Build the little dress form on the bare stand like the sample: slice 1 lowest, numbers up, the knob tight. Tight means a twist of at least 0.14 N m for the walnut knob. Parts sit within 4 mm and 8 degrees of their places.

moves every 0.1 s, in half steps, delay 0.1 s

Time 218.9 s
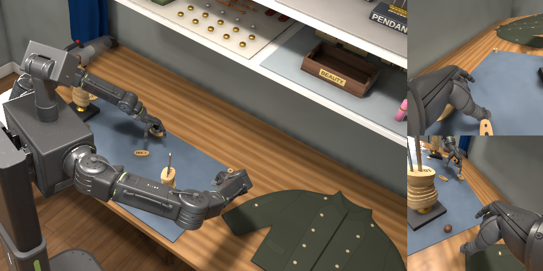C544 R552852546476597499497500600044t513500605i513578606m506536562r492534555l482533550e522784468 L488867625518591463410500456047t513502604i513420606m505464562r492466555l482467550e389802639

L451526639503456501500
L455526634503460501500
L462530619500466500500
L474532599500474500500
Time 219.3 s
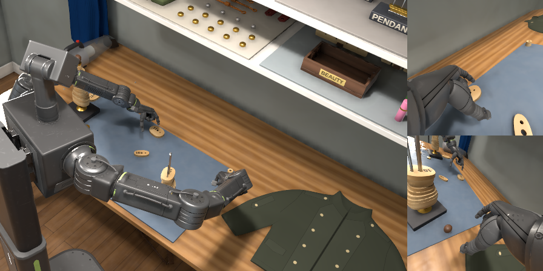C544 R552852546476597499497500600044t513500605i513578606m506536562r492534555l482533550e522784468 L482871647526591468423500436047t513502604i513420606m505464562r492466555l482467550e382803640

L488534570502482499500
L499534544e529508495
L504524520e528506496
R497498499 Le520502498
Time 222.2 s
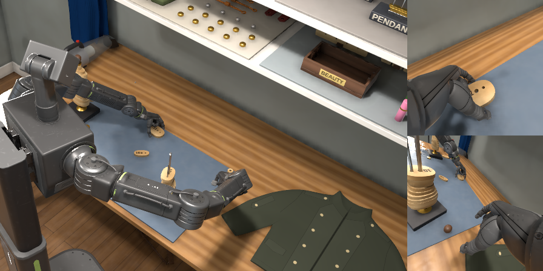C544 R551852546476597499497500600044t513500605i513578606m506536562r492534555l482533550e522784468 L489891657530591472431500427048t513502604i513420606m505464562r492466555l482467550e399812633

Lt500491500i500508500
Lt500488500i500512500
Lt499494501i500506501
Lt500485500i501514500m500500498r500500498l501500498
Lt500477498i501522498m500500497
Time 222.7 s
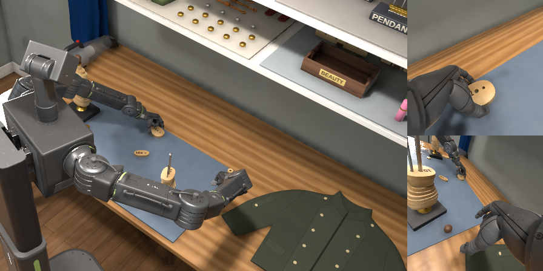C544 R551852546476597499497500600044t513500605i513578606m506536562r492534555l482533550e522784469 L489891657530591472431500427037t514495605i513426606m505464562r492466555l482467550e399812633

Lt500476497i501523497r500500497
Lm500500497l500500498
Lt501478496i502522496r500500498
Lm500500497r500500498l500500498
Lr500500498l500500498
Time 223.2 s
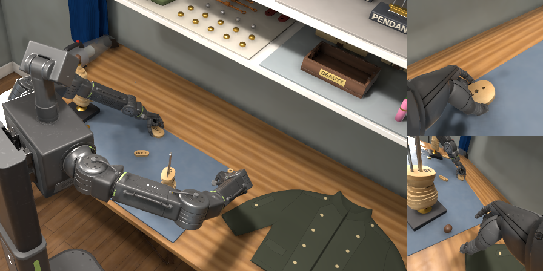C544 R551852546476597499497500600044t513500605i513578606m506536562r492534555l482533550e522784469 L489890657530591472431500427032t514492605i513429606m505464557r492466552l482467547e399812633

hold
Lt500478497i501521497m500500498r500500498l500499498
L498498496t500480498i501519498m500500498r500500498
L498486496t500482498i501517498
L499466494501502502500t500483498i501516498m500499498r500499499l500499499
L500438484500506500500t500484498
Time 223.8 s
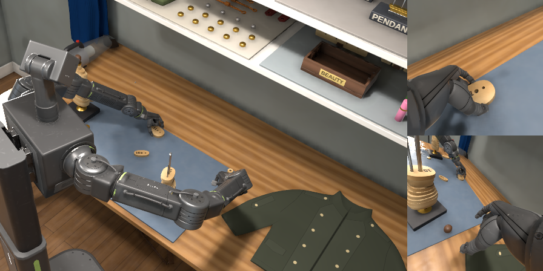C544 R552852546476597499497500600044t513500605i513578606m506536562r492534555l482533550e522784469 L489890657529591472431500427033t514492605i513429605m505464554r492466549l482466544e399812633

L504412470500510500500t500483498i501517498m500499499r499499499
L509392450500518500500r499499499e471450530
L514382433500524500500e475444530
L518378420500528500500e483440527
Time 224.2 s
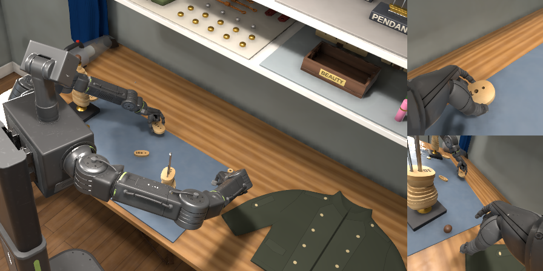C544 R551852546476597499497500600044t513500605i513578606m506536562r492534555l482533550e522784468 L490880654528591471428500430033t513492605i513429605m505462553r491465548l482465543e394808636

L518378413500532500500
L520378407498534501500
L521378404498536501500
L520380403498538501500
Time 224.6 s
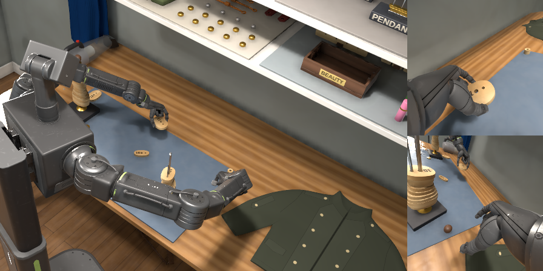C544 R552852546476597499497500600044t513500605i513578606m506536562r492534555l482533550e522784468 L493861642523592468419500442033t513492605i513429605m505462553r491465547l482465543e391799640

L520384400497540499500
L520388395497542499500
L521394388497542499500e536454503
L520398382498542501500
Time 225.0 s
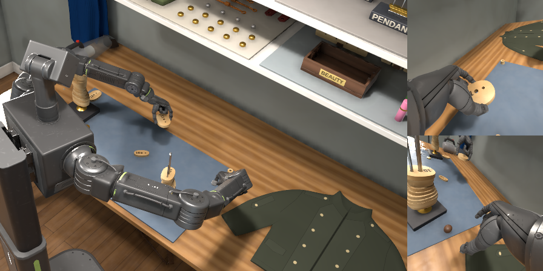C544 R551852546476597499497500600044t513500605i513578606m506536562r492534555l482533550e522784468 L496843627516592463409500459033t513492605i513429605m505462553r491465547l482465543e393792642

L520404378500542500500
L519412373500542500500
L519420369500542500500
L517428365498540501500
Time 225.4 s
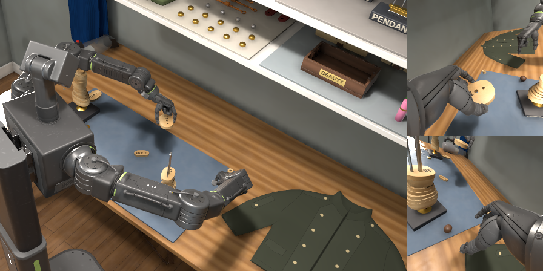C544 R552852546476597499497500600044t513500605i513578606m506536562r492534555l482533550e522784468 L499829609508592461402500480033t513492605i513429605m505462553r491465547l482465543e400785642

L515436362498538501500t502483498r500499499
L514442360497536499500e576474472
L514448358499536498500
L514454358500532500500
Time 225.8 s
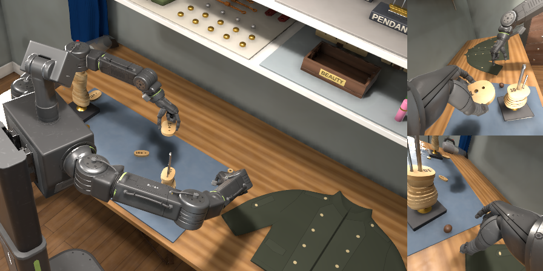C544 R552852546476597499497500600044t513500605i513578606m506536562r492534555l482533550e522784468 L502818588499591460400499500033t514492605i513429605m505462553r491464547l482465543e411782638

L513460361500530500500
L511476375500524500500
L508494398497520499500
L504512432
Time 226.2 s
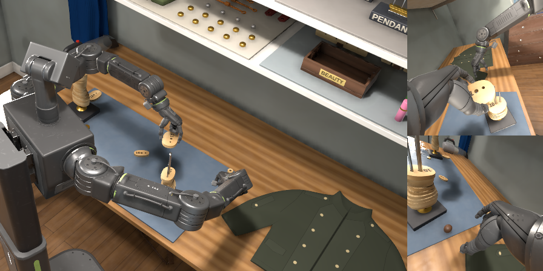C544 R552852545476597499497500600044t513500605i513578606m506536562r492534555l482533550e522784468 L504812566493592461401499517033t514492605i513429605m505462553r491464547l482465543e423778632

L499524462
L496522484
L495514496
hold
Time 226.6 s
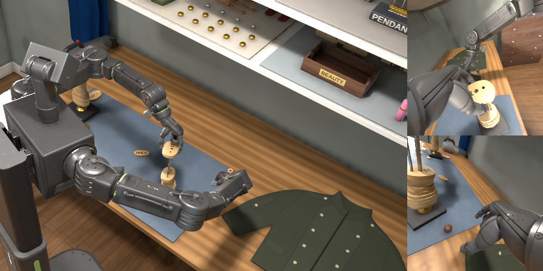C544 R552852546476597499497500600044t513500605i513578606m506536562r492534555l482533550e522784468 L505815557491591460402500522033t514492605i513429605m505462553r491464547l482465543e428780628

hold
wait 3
L496498502
L495498503
hold
